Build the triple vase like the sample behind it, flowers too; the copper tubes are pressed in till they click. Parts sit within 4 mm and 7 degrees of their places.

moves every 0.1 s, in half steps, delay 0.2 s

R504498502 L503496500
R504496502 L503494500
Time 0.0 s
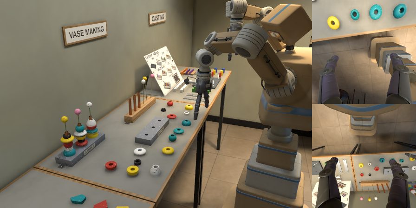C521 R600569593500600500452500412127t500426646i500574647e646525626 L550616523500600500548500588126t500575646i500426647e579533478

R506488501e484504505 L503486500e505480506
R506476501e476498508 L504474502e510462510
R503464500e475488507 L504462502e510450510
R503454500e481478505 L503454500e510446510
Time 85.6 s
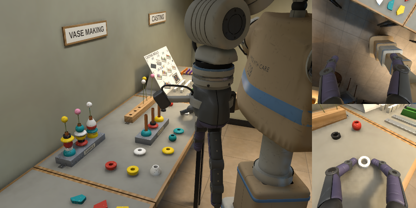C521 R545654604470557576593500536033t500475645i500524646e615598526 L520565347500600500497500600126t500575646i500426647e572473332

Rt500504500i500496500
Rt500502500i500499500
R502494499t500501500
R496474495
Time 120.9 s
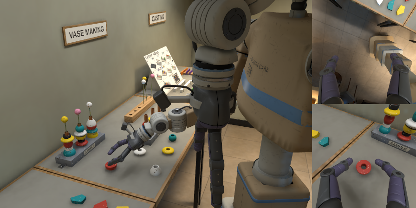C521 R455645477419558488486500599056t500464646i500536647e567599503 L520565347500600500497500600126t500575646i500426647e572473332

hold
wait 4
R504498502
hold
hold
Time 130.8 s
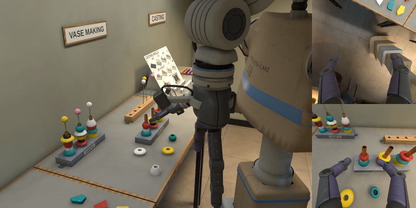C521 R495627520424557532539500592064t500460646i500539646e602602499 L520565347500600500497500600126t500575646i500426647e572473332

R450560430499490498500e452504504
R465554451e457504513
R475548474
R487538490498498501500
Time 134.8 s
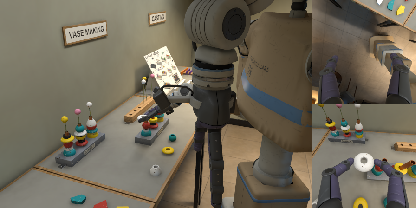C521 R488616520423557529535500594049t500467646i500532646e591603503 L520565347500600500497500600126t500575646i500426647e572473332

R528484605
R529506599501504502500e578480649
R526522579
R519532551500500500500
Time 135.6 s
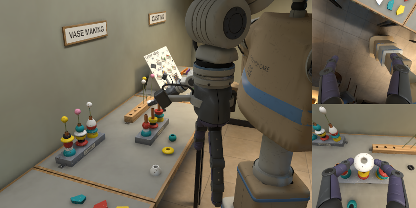C521 R497617551425557532539500592049t500467646i500532646e607598534 L520565347500600500497500600126t500575646i500426647e572473332

R503506500
hold
R503498500
hold
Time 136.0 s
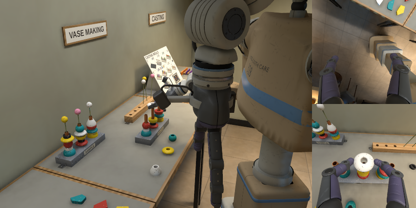C521 R497619551424557532539500592049t500467646i500532646e608598534 L520565347500600500497500600126t500575646i500426647e572473332

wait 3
R503498500
hold
hold
R503502500498500501500
R503508500
R503514500
R502520499
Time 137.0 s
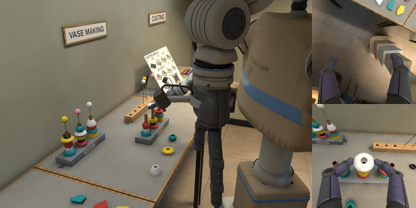C521 R497620551424557531539500592049t500467646i500532646e609598534 L520565347500600500497500600126t500575646i500426647e572473332

R502528499
R503540500
R503544500
R503542500
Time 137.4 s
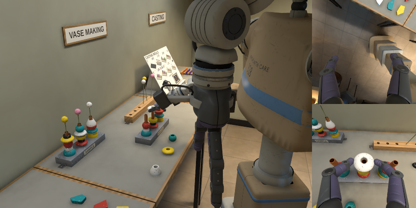C521 R497625551424557531539500592049t500467646i500532646e609598532 L520565347500600500497500600126t500575646i500426647e572473332

R503532500
R503520500
hold
hold
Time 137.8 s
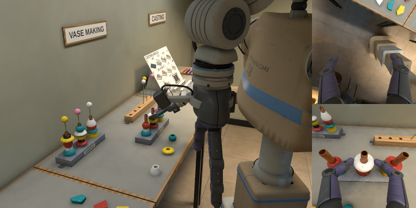C521 R497634551424557531539501592049t500467646i500532646e610599530 L520565347500600500497500600126t500575646i500426647e572473332

R500498500
hold
hold
R503498500t500506499i500492499
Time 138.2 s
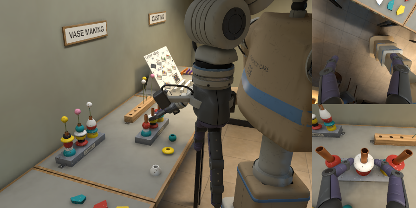C521 R497635551424557531539501592049t500467646i500532646e609599530 L520565347500600500497500600126t500575646i500426647e572473332

Rt500502500i500497500
Rt500499500i500501500
R503492500t500497500i500503500
R503482500t500495500i500505500
R508474497t500494500i500505500
R521470484t500496500
R539470469500498500500
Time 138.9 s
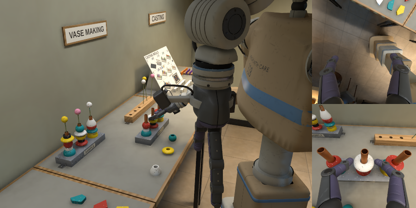C521 R498632551424557531539501592056t500463646i500536646e610599530 L520565347500600500497500600126t500575646i500426647e572473332

R562490449e554490465
R576514435500496500500e569484449
R577540433e569480442
R567554440500496500500
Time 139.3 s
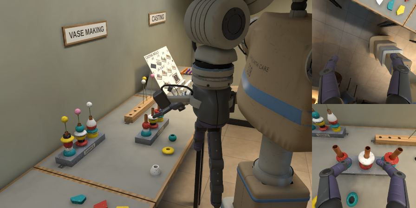C521 R507629543424557530537501593062t500460646i500538646e621596523 L520565347500600500497500600126t500575646i500426647e572473332

R551556455
R533550474500498500500
R519540488
R509528495
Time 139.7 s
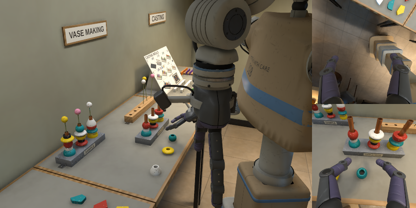C521 R519640531423557529535500594062t500460646i500538646e630593516 L520565347500600500497500600126t500575646i500426647e572473332

R503516500
R501510502
hold
hold
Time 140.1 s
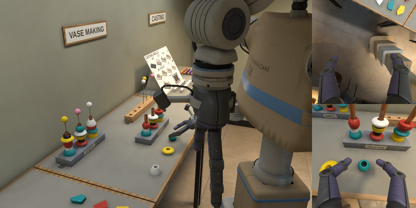C521 R521645530423557528535500594062t500460646i500538646e629593516 L520565347500600500497500600126t500575646i500426647e572473332

hold
R501516502
R501534502
R501536502
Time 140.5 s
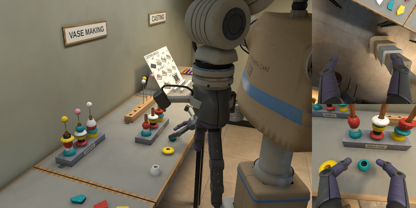C521 R521647530423557528535500594062t500460646i500538646e629593516 L520565347500600500497500600126t500575646i500426647e572473332

R503526500
R503512500
hold
R501498502
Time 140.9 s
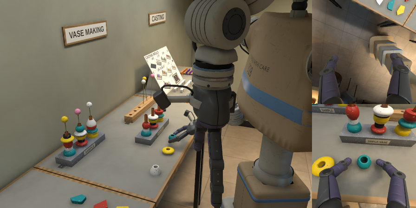C521 R521653530423557528535500594062t500460646i500538646e627594515 L520565347500600500497500600126t500575646i500426647e572473332

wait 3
Rt500512500i500488500
hold
Rt500512500i500488500
Rt500511500i500489500
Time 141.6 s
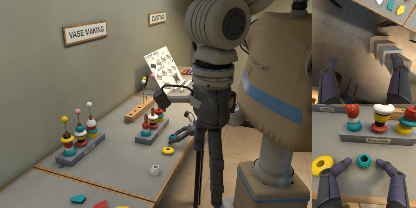C521 R520653530423557528535500594052t500466646i500534646e627594516 L520565347500600500497500600126t500575646i500426647e572473332

Rt500503499i500496499
Rt500506498i500492498
Rt500507497i500489496
Ri500490497
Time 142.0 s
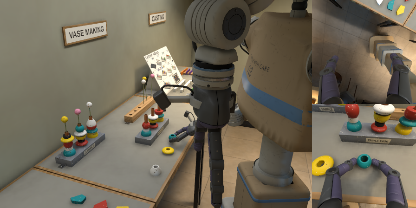C521 R520653530423557528535500594035t500474646i500525646e627594516 L520565347500600500497500600126t500575646i500426647e572473332

Rt500507498i500489497
Ri500490498
hold
hold
R501484502
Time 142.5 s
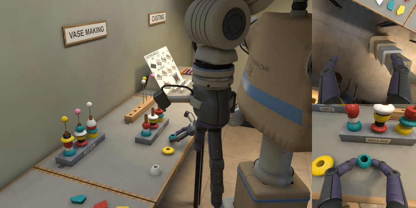C521 R520653530423557528535500594033t500475645i500525646e627594516 L520565347500600500497500600126t500575646i500426647e572473332

R498460504
R493432511
R485410517500502500500
R476400524
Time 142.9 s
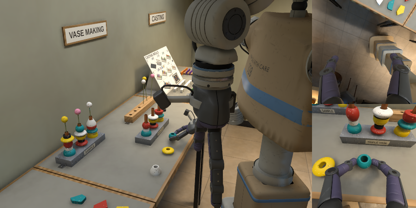C521 R520648531423558528535500594033t500475645i500525646e629593516 L520565347500600500497500600126t500575646i500426647e572473332

R465398533501502502500
R458404540501504502500e454522518
R452410545
R446426547500502500500
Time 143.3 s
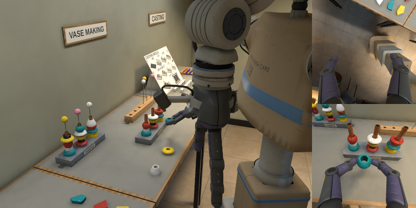C521 R514628536424557530536500593033t500475645i500525646e624596518 L520565347500600500497500600126t500575646i500426647e572473332

R442442553500502500500
R447466549
R460494539501502502500
R477512526
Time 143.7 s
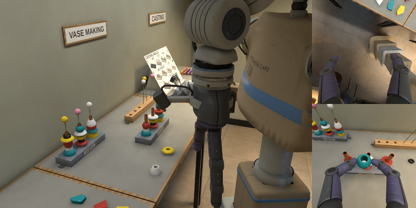C521 R502614546424557531538500593033t500475645i500525646e610598531 L520565347500600500497500600126t500575646i500426647e572473332

R489516511
R497514502
R500510500
R503506500
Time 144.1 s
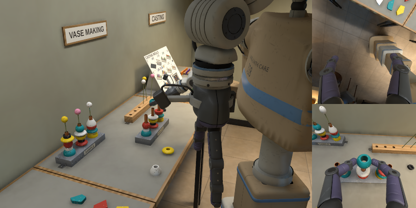C521 R497617551424557532539500592033t500475645i500525646e608598534 L520565347500600500497500600126t500575646i500426647e572473332

R503502500
hold
hold
hold
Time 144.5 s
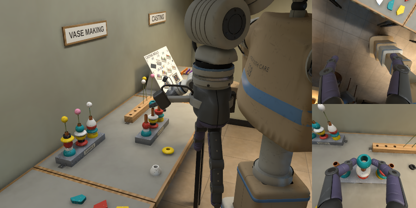C521 R497618551424557532538500592033t500475645i500525646e608598534 L520565347500600500497500600126t500575646i500426647e572473332

R503502500
R501508502
R501514502
R501520502
R503532500
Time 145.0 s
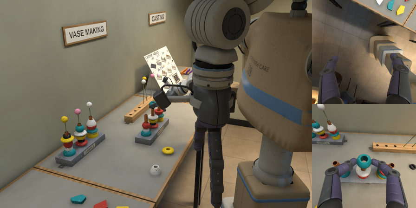C521 R497620551424557532538500592033t500475645i500525646e608598534 L520565347500600500497500600126t500575646i500426647e572473332

R502540499
R502536499
R503524500
R503510500
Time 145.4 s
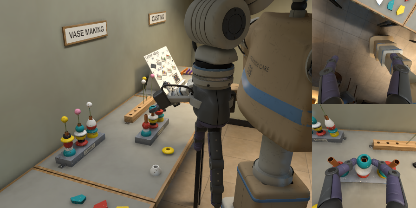C521 R497628551424557532538500592033t500475645i500525646e609598532 L520565347500600500497500600126t500575646i500426647e572473332

R503502500
hold
hold
R501498502t500503500i500494499
Rt500501500i500499500
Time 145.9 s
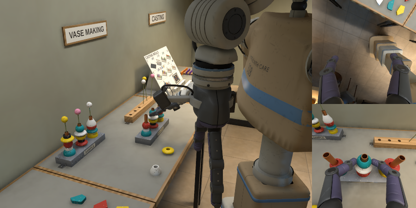C521 R497630551424557532538500592033t500475645i500525646e609598532 L520565347500600500497500600126t500575646i500426647e572473332

Rt500498500i500502500
R503492500t500496500i500504500
R504482499t500491500i500509500
R506472498t500491500i500509500
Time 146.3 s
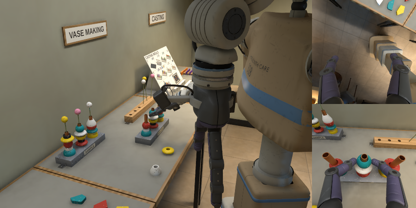C521 R497629551424557532538500592037t500473646i500527646e609598532 L520565347500600500497500600126t500575646i500426647e572473332

R511460489500498500500t500494500
R518450474500494500500i500503500e509496505
R521450446500488500500
R520458418500482500500
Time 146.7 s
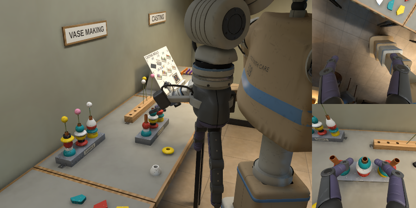C521 R500620547423557530536500593054t500465646i500535646e611598532 L520565347500600500497500600126t500575646i500426647e572473332

R514472398500476500500
R510488389500472500500
R505502389500470500500
R504512388500468500500
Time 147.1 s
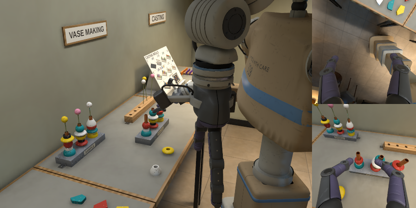C521 R502616529420557518522500598054t500465646i500535646e613599523 L520565347500600500497500600126t500575646i500426647e572473332

R502520392500468500500
R500526393500468500500
R497532396497468500500
R497536396497468500500
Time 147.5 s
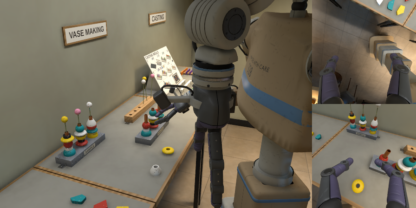C521 R501620505418557500499499600054t500465646i500535646e614600516 L520565347500600500497500600126t500575646i500426647e572473332

R498544400497468500500e479504509
R498550400500470500500e474506502
R498556410500474500500
R498560423498480501500
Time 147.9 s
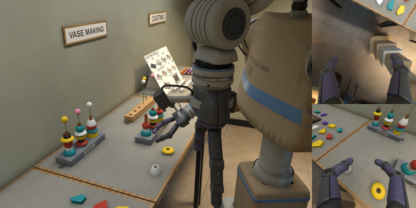C521 R500630483420558482477499597054t500465646i500535646e611601516 L520565347500600500497500600126t500575646i500426647e572473332

R500558442497486500500
R502548463
R502534486
R502522496
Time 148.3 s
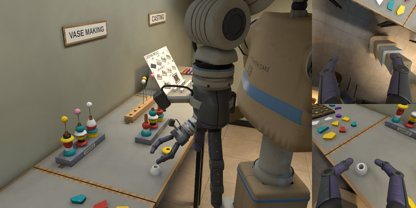C521 R500642470422557474468500595054t500465646i500535646e607602513 L520565347500600500497500600126t500575646i500426647e572473332

R501514502
R502510503
hold
hold
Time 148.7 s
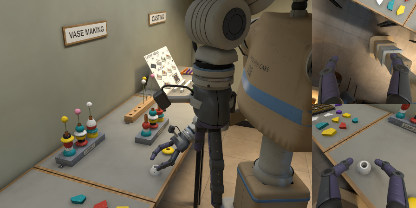C521 R500646469422557473468500595054t500465646i500535646e606602512 L520565347500600500497500600126t500575646i500426647e572473332

hold
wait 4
R502520503
R505538504
R505540504
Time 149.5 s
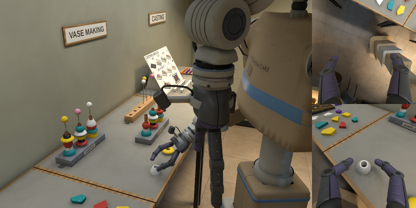C521 R500648469423557474468500595054t500465646i500535646e606602512 L520565347500600500497500600126t500575646i500426647e572473332

R504528502
R502514503
hold
R502500503
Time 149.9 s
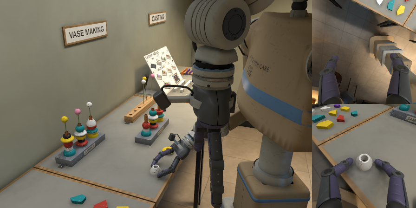C521 R500654469422557473468500595054t500465646i500535646e605602512 L520565347500600500497500600126t500575646i500426647e572473332

hold
Rt500506500i500494500
Rt500501500i500498500
Rt500505499i500493499
Rt500508499i500487498
hold
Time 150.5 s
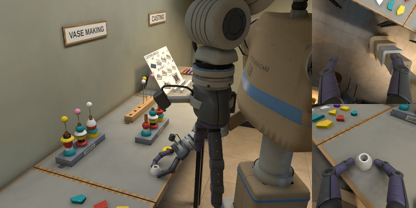C521 R500654469422557474468500595049t500467646i500532646e605602512 L520565347500600500497500600126t500575646i500426647e572473332

Rt500507499i500489498
Rt500508498i500490498
hold
R502496503
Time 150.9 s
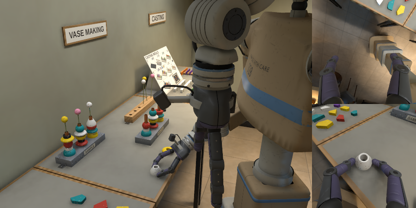C521 R500654469422557473468500595039t500471645i500527646e606602512 L520565347500600500497500600126t500575646i500426647e572473332

R502474509i500490498
R503450520
R504432545500508500500
R506426569500516500500
R505430585501522502500e525492526
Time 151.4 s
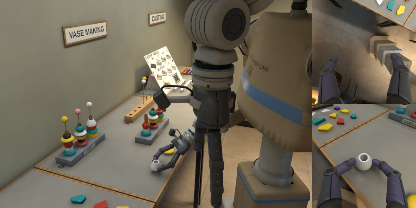C521 R501646474422558475470500595039t500471645i500527646e609601515 L520565347500600500497500600126t500575646i500426647e572473332

R506436592501524502500e524492524
R505442598500528500500
R505446598498530501500
R505450598500530503500
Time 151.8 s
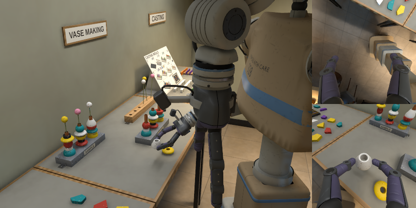C521 R502633493419558489486500599039t500471645i500527646e614600519 L520565347500600500497500600126t500575646i500426647e572473332

R506452599501532502500
R506454602500534500500
R504458603500534500500
R504462603500532500500
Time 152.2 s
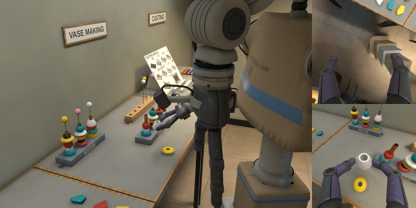C521 R503623514418557507508500600039t500471645i500527646e617599520 L520565347500600500497500600126t500575646i500426647e572473332

R504464603500532500500
R504466606501532502500
R504470606503530500500e474506518
R505474610502528499500e476498544
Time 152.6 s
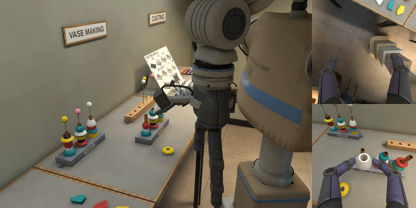C521 R504616535422557524530501595039t500471645i500527646e614600521 L520565347500600500497500600126t500575646i500426647e572473332

R505482610500526500500e484488568
R504494606500522500500e498476582
R505504600500520500500e505470582
R505514578
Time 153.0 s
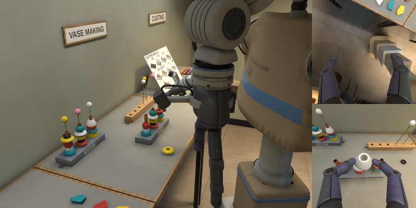C521 R505612557428558539547500588039t500471645i500527646e612597534 L520565347500600500497500600126t500575646i500426647e572473332

R502522549
R503522523
R502518509
R501512502
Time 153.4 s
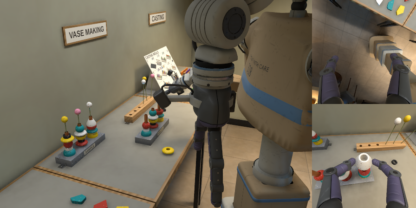C521 R505617570430558542552500586039t500471645i500527646e613593542 L520565347500600500497500600126t500575646i500426647e572473332

R503508500
hold
hold
hold
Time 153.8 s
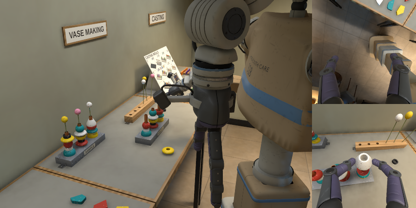C521 R505619570430558542551500586039t500471645i500527646e614593542 L520565347500600500497500600126t500575646i500426647e572473332

hold
hold
R500496497
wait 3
R503502500501500502500
